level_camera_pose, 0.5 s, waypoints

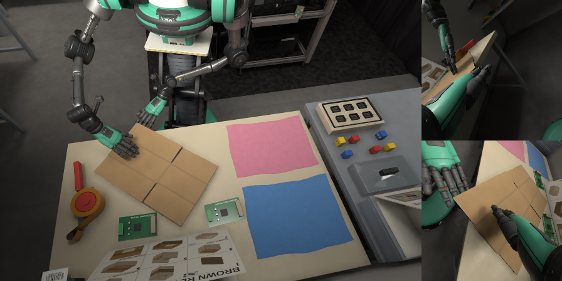R -412 882 505, -27 96 5, 93 27 -25, 28, tips 56 104 74, 27 141 101, 5 154 101, -18 145 97, -40 121 88. L -284 959 691, -12 98 -14, 66 18 73, 29, tips 56 -104 74, 27 -144 97, 5 -153 103, -17 -144 98, -39 -120 89. Base. Camera 1711, 0 86 51, 100 0 0
R397721376473596505593527475028t500500500i500500500m500500500r500500500l500500500 L429740423488598486566518573029t500500500i500500500m500500500r500500500l500500500 B500500500

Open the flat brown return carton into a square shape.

R397721377471595506593530477025i500503496m504492509l500502497 L429737422488598486566518573030t500501500m498498497r499499498l500498497
